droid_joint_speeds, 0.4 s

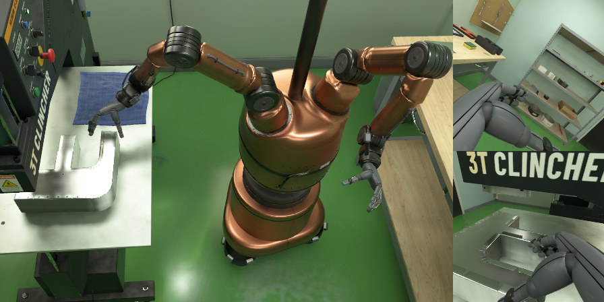R joints 99 23 -24 117 -63 -60 92, -62 -667 121, 65 -29 -70, -36 -93 6, 81, tips 13 -10 103, 18 89 104, 3 90 105, -11 90 102. L joints -11 39 -2 143 -20 -77 71, 448 -30 208, 34 -93 -9, -94 -35 2, 81, tips 13 10 103, 18 -89 104, 3 -89 105, -11 -90 102. Torso joints 177. Camera 957 -692 1427, -52 24 -82, 35 94 5

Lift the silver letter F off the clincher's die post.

[0.02, 0.12, -0.01, -0.22, -0.32, 0.01, 0.15, 0.00, 0.000, 0.000, 0.000, 0.000, 0.000, 0.000, 0.000, 0.000, 0.000, 0.000, 0.000, 0.000, 0.00, 0.00, 0.00, 0.00, 0.00, 0.00, 0.00, 0.00, 0.000, 0.000, 0.000, 0.000, 0.000, 0.000, 0.000, 0.000, 0.000, 0.000, 0.000, 0.000, 0.000]
